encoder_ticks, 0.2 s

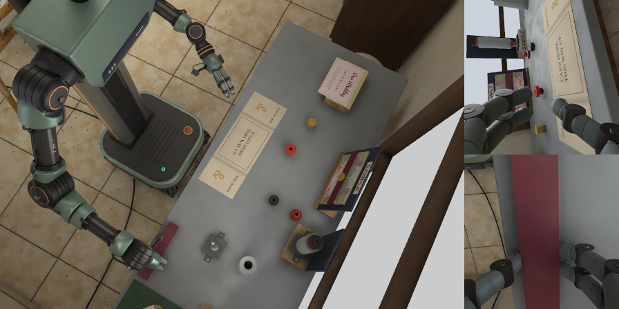R joints 3 37 83 37 -86 -4, 428 -473 777, 2 0 -100, 100 0 2, 32, tips 0 -26 145, 12 23 146, -12 22 146. L joints -43 7 120 77 -26 -80, 364 150 871, 81 -47 -34, -29 17 -94, 19, tips 0 19 145, 12 -18 146, -12 -18 146. Torso joints 755. Base. Camera 674 -387 2189, -13 25 -96, 87 49 1
2077,2472,2997,2469,1066,2002,32,0,-26,145,12,23,146,-12,22,146,1555,2130,3415,2929,1752,1141,19,0,19,145,12,-18,146,-12,-18,146,755,0,0,2048

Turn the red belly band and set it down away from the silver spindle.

2077,2472,2997,2469,1067,2003,35,0,-28,145,12,25,146,-12,24,146,1555,2129,3415,2928,1752,1141,20,0,19,145,12,-18,146,-12,-18,146,755,0,0,2048
